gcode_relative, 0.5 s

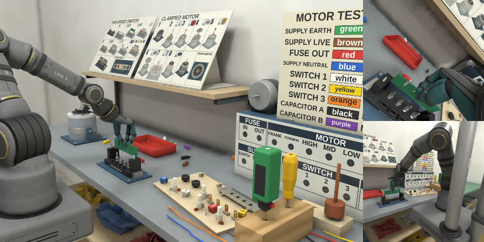R 432 192 96, 7 1 -100, 100 -6 7, 0, tips 12 33 104, 20 43 105, 5 45 105. Base. Camera -135 -810 442, 61 76 -23, 78 -63 0

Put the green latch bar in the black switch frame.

G91 G1 X-0.7 Y0.9 Z0.0 A-0.8 B-1.2 C-1.5 S0.0
